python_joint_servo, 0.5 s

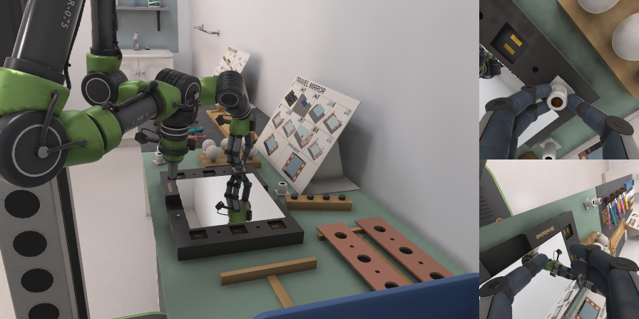R joints -44 -35 134 8 -97 -33, 196 4 131, 8 72 -69, 21 66 72, 27, tips 0 -23 145, 12 22 147, -12 22 146. L joints -23 -12 111 -34 -82 -116, 405 141 62, -3 -2 -100, 75 65 -4, 16, tips 0 16 145, 12 -18 146, -12 -16 147. Torso joints 687. Base. Camera 92 -910 505, 26 89 -37, 96 -27 3
right.servo_j([-0.771, -0.617, 2.340, 0.145, -1.686, -0.573])
right.gripper.move(0.027)
right.move_thumb(0.000, -0.023, 0.145)
right.move_index(0.012, 0.022, 0.147)
right.move_middle(-0.012, 0.022, 0.146)
left.servo_j([-0.410, -0.209, 1.930, -0.595, -1.430, -2.022])
left.gripper.move(0.016)
left.move_thumb(0.000, 0.016, 0.145)
left.move_index(0.012, -0.018, 0.146)
left.move_middle(-0.012, -0.016, 0.147)
torso.move(0.687)
base.move(0.000, 0.000, 0.000)

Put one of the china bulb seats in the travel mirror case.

right.move_index(0.012, 0.021, 0.147)
right.move_middle(-0.012, 0.022, 0.147)
left.servo_j([-0.410, -0.208, 1.917, -0.596, -1.419, -2.014])
left.gripper.move(0.022)
left.move_thumb(0.000, 0.020, 0.145)
left.move_index(0.012, -0.021, 0.147)
left.move_middle(-0.012, -0.020, 0.148)
